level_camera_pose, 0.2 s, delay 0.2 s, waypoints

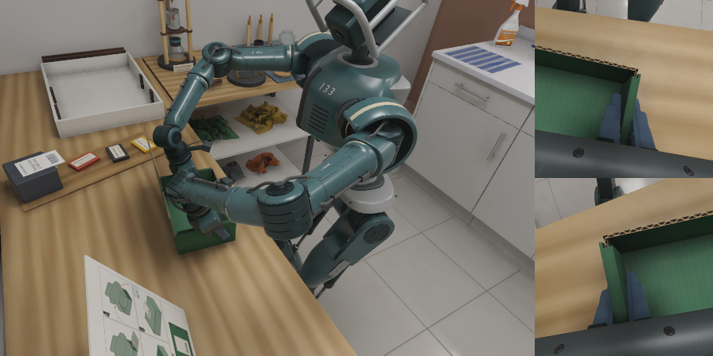R -158 772 885, 35 93 14, 39 -1 -92, 9. L -64 753 675, 42 89 17, 38 0 -92, 9. Base. Camera 1614, 5 64 77, 100 -7 0
R461693471535593514539499408009 L484688419542589517538500408009 B500500500

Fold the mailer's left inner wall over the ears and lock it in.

R462697472542589518540500408008 L483695419541589518538501408008
